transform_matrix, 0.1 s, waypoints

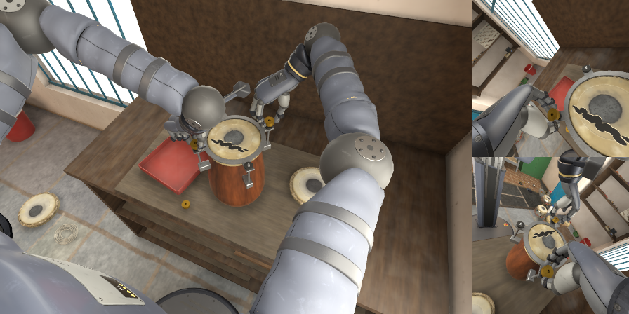R 614 -63 298, 0 1 -100, -57 82 0, 21, tips 14 28 125, 24 64 126, 5 63 126, -10 42 56, -22 42 51. L 466 79 299, -1 0 -100, -42 -91 0, 22, tips 16 -27 125, 25 -63 127, 6 -64 126, -10 -42 56, -22 -42 51. Base. Camera 143 -209 789, 53 29 -80, 43 -90 -4
right matrix: -0.821 -0.571 0.001 0.614 -0.571 0.821 0.005 -0.063 -0.004 0.004 -1.000 0.298; gripper: 0.021; thumb: 0.014 0.028 0.125; index: 0.024 0.064 0.126; middle: 0.005 0.063 0.126; ring: -0.010 0.042 0.056; little: -0.022 0.042 0.051
left matrix: 0.906 -0.424 -0.006 0.466 -0.424 -0.906 0.001 0.079 -0.005 0.002 -1.000 0.299; gripper: 0.022; thumb: 0.016 -0.027 0.125; index: 0.025 -0.063 0.127; middle: 0.006 -0.064 0.126; ring: -0.010 -0.042 0.056; little: -0.022 -0.042 0.051
base: 0.000 0.000 0.000

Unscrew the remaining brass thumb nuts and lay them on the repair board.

right matrix: -0.984 -0.181 0.002 0.613 -0.181 0.984 0.000 -0.064 -0.002 -0.001 -1.000 0.298; gripper: 0.027; thumb: 0.014 0.026 0.124; index: 0.024 0.068 0.125; middle: 0.005 0.065 0.125; ring: -0.010 0.041 0.057; little: -0.021 0.042 0.051
left matrix: 0.654 -0.757 -0.003 0.466 -0.757 -0.654 0.000 0.078 -0.002 0.003 -1.000 0.299; gripper: 0.026; thumb: 0.016 -0.024 0.124; index: 0.025 -0.065 0.126; middle: 0.006 -0.066 0.126; little: -0.021 -0.041 0.051
base: 0.001 0.000 0.001
